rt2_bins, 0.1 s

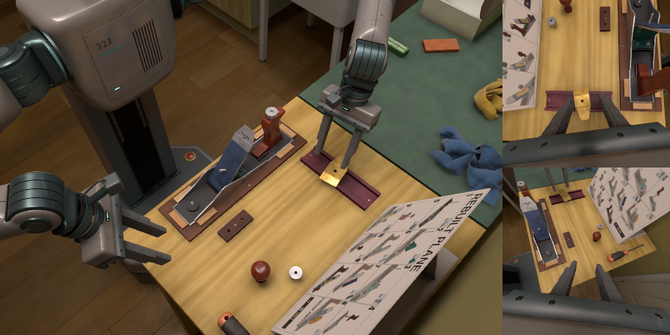R 531 -245 195, 25 44 -86, 87 -50 0, 46. L 584 209 77, 5 -28 -96, -99 -15 0, 61. Base. Camera 906 -346 959, -41 37 -83, 70 72 -3

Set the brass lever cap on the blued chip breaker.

0 128 128 128 128 128 128 163 130 130 125 127 127 129 133 128 128 128
